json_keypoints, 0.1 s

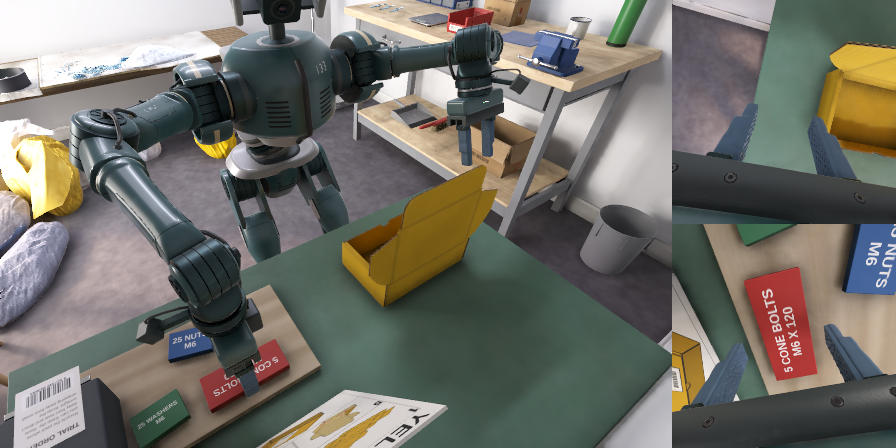R 581 -364 59, 0 0 -100, -100 0 0, 79. L 492 211 182, 34 0 -94, 2 -100 1, 52. Base. Camera 890 -380 580, -63 39 -67, 54 84 -1
{"right": {"points": [581.1, -364.2, 179.3, 631.0, -364.6, 59.4, 531.7, -364.4, 59.1]}, "left": {"points": [450.9, 211.4, 295.0, 493.0, 175.3, 182.5, 491.5, 247.7, 182.1]}, "base": [0.0, 0.0, 0.000]}

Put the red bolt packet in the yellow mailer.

{"right": {"points": [579.6, -363.0, 157.8, 624.4, -363.3, 38.2, 537.1, -362.6, 37.3]}, "left": {"points": [450.8, 211.5, 294.9, 492.9, 175.4, 182.5, 491.4, 247.8, 182.1]}, "base": [0.1, 0.1, 0.001]}
